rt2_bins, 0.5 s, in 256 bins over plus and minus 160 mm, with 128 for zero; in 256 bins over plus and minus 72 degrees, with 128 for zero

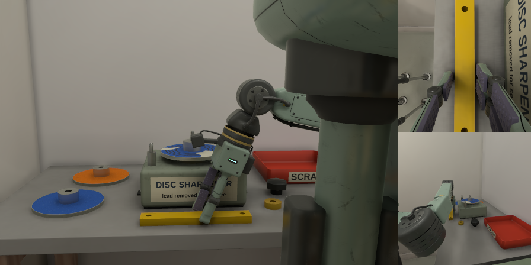R 541 220 26, -1 38 -93, 100 5 1, 37. Camera -129 240 304, 98 -1 -18, -1 -100 0

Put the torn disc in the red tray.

0 129 126 143 129 128 127 166
